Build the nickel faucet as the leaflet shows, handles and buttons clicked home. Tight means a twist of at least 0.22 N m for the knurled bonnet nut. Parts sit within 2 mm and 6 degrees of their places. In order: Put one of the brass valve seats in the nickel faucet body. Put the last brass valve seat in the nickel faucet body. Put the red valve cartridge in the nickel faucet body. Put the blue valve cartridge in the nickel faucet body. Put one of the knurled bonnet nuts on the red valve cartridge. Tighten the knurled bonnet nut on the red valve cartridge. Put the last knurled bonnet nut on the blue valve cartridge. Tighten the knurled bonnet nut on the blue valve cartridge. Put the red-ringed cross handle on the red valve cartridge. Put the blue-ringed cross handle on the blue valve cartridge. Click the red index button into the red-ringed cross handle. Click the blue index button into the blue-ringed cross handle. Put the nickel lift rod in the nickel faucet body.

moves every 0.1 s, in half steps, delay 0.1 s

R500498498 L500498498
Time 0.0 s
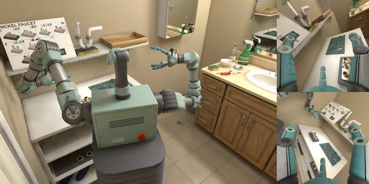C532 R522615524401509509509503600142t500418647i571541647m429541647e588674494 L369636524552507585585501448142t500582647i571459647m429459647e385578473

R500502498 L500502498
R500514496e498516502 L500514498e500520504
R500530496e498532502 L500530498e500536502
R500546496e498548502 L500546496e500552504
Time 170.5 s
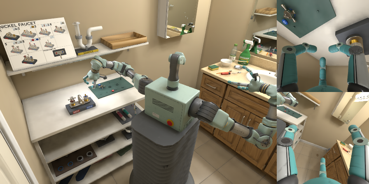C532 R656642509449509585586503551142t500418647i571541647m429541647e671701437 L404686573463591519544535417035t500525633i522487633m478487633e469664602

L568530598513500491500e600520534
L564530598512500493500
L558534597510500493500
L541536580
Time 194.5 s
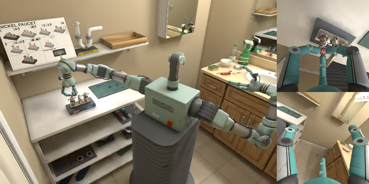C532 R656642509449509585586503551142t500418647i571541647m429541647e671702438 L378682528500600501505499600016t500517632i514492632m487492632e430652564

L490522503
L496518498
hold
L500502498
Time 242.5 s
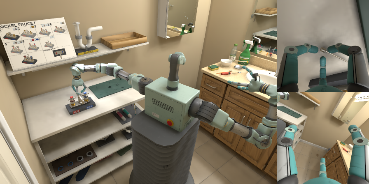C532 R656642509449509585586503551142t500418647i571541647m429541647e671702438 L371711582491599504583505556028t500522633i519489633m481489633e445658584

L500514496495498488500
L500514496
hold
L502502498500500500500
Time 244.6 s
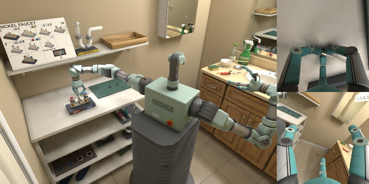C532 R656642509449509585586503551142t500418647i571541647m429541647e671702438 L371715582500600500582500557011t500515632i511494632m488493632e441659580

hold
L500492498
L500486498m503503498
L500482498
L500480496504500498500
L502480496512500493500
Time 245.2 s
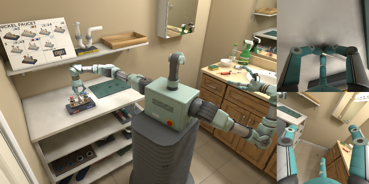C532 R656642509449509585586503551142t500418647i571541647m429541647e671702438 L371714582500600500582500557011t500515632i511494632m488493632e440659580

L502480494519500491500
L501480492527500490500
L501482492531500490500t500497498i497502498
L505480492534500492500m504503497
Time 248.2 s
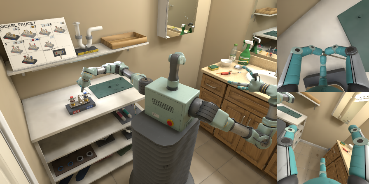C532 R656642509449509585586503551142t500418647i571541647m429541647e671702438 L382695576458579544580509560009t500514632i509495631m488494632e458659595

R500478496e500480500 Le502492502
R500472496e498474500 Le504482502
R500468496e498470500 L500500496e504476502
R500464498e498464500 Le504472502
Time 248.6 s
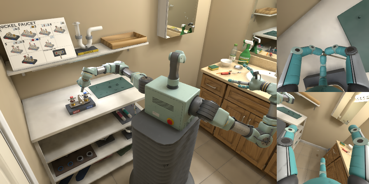C532 R656639509449509585586503551142t500418647i571541647m429541647e671698438 L382694577458579544580509559009t500514632i509495631m488494632e458658596

R500460498e500460500 Le504470502
R500456498e500458500 Le504468502
R500452496e500454500 L500500498e504466502
R500448496e500450500 Le504462502
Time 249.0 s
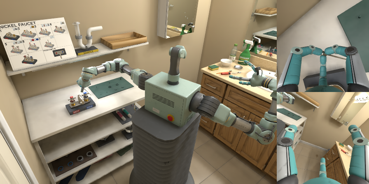C532 R656632509449509585586503551142t500418647i571541647m429541647e671691438 L382695577458579545580509559009t500514632i509495631m488494632e458652596

R500448496e500450500 Li493504495m510508491e502462502
R500450498e500452500 Le502462500
R500452498e500452500 Le500462500
R500452498e498454500 Le500462500
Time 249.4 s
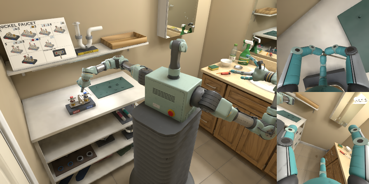C532 R656622509449509585586503551142t500418647i571541647m429541647e672682438 L382695577458579544580509559009t500514632i509495631m488494632e458645596

R500456496e498458500 Le500464498
R498460496e498462500 L500496498e500468498
R498466496e500468500 Le500472498
R500470496e500472502 Le500478500
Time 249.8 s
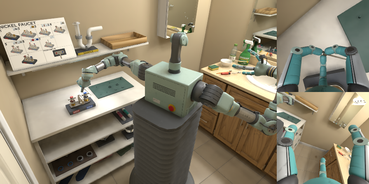C532 R656615509449509585586503551142t500418647i571541647m429541647e671674438 L382695577458579544580509559009t500514632i509495631m488494632e458639595

R500476498e502476502 L500496496
R500484498e500486502
R500492498 Lt500492494i494504496m510509491
hold
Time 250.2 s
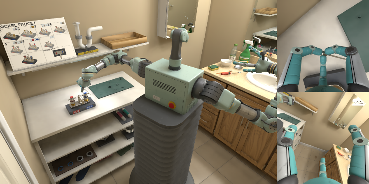C532 R656610509449509585586503551142t500418647i571541647m429541647e671670438 L382695576458579544580509560009t500514632i509495631m488494632e458635595

R500496496
hold
hold
hold
L502480496498496500500
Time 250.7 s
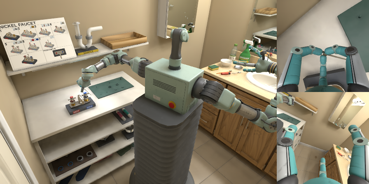C532 R656610509449509585586503551142t500418647i571541647m429541647e671670438 L382695576458579544580509560009t500514631i509495631m488494632e458635595

L501464492494490500500
L501450486488480499500
L501446480482472499500
L501446478480466501500
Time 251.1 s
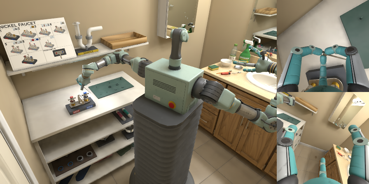C532 R656610509449509585586503551142t500418647i571541647m429541647e671670438 L382690575456581539576511564009t500514631i509495631m488494632e460635597

L500450476478464505500
L500454476480462507500t500491494i495504497m511509490
L500458476481462509500
L500462476483462511500
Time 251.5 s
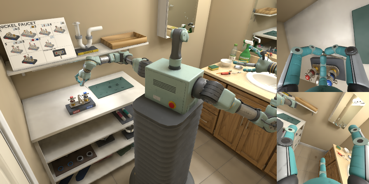C532 R656610509449509585586503551142t500418647i571541647m429541647e671669438 L382681571448584517560522577009t500514632i509495631m488494632e468638601

L500468476483462513500
L503472478483464515500
L503476478483464517500e541546507
L503478478483464519500
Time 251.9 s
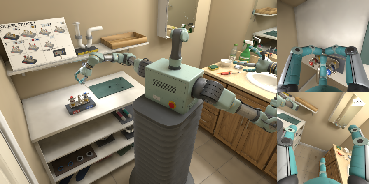C532 R656610509449509585586503551142t500418647i571541647m429541647e671669438 L382674566439579492535536586009t500514632i509495631m488494631e475643604

L500482476485464521500
L500486476485466523500
L500488476486468525500
L500490476486468525500
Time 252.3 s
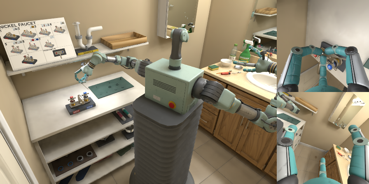C532 R656610509449509585586503551142t500418647i571541647m429541647e671669438 L382671561434568470510548587009t500514632i509495631m488494631e481651604

L502492474486470527500
L500494474486470529500
L500494472486472531500
L500496472486474531500i495503498
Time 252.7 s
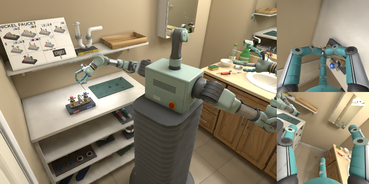C532 R656610509449509585586503551142t500418647i571541647m429541647e671669438 L382670556431553451484555582009t500514632i509495631m488494631e486660602

L500496472484474531500
L498498472484474533500
L496502472484476533500t500492494i497502499m510508491
L496506472486480531500t500494495i499501500m508507492
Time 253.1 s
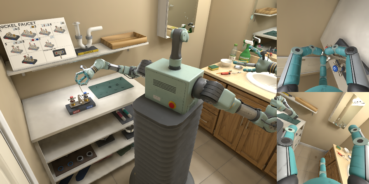C532 R656610509449509585586503551142t500418647i571541647m429541647e671669438 L382669551431533435460557572010t500514632i509495632m488494632e488671598

L496510476488484527500
L497512482491488519500
L497510488495492512500m508507493
L499508492
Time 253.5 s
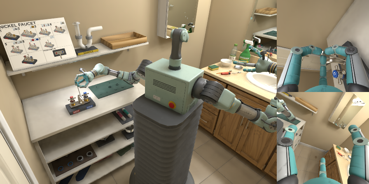C532 R656610509449509585586503551142t500418647i571541647m429541647e671670438 L382671547434517427444554563010t500514631i510495632m488494631e487681591

L500506494
L500506496
L500504498500500500500
hold
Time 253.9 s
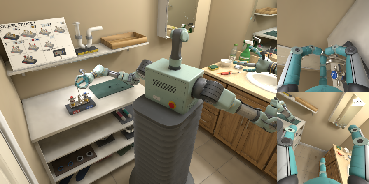C532 R656610509449509585586503551142t500418647i571541647m429541647e671669438 L382672546435516426443554562010t500514631i510495632m488494631e487683589

hold
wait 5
L499498488500500502500
L499500478500500504500
L500502470498500506500
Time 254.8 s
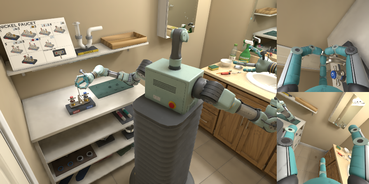C532 R656610509449509585586503551142t500418647i571541647m429541647e671669438 L382672546435515426443554562010t500514631i510495632m488494631e487683589

L500502468498498506500
L500504474t500493496i498502498
L499506480500500504500
L499504488
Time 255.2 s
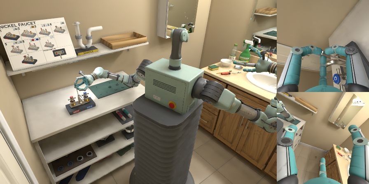C532 R656610509449509585586503551142t500418647i571541647m429541647e671669438 L382673541435512425440552561010t500514631i510495632m488494631e487686587

L499500492
hold
L500498496
hold
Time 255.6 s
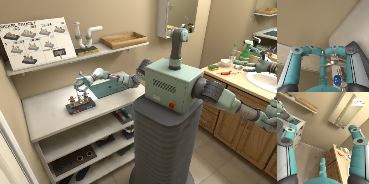C532 R656610509449509585586503551142t500418647i571541647m429541647e671669438 L382674540434512426440552561010t500514631i510495632m488494631e487687586

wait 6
L498500498
hold
hold
hold
